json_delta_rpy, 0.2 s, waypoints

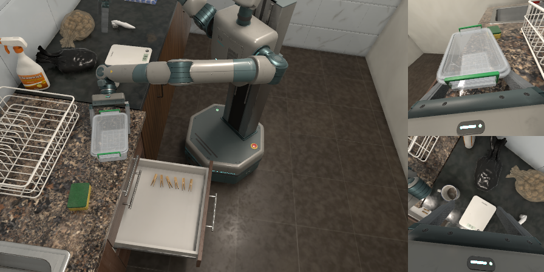R 562 -384 656, 20 -7 -98, -34 -94 0, 128. L 778 29 429, 41 77 -50, 88 -47 0, 128. Camera 978 792 1424, -41 -43 -80, -78 62 7

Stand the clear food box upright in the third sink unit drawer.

{"right": {"position": {"x": 0.1, "y": -0.2, "z": 0.0}, "rotation": {"roll": -0.1, "pitch": 0.0, "yaw": 0.0}}, "left": {"position": {"x": -0.4, "y": 1.1, "z": -0.2}}}
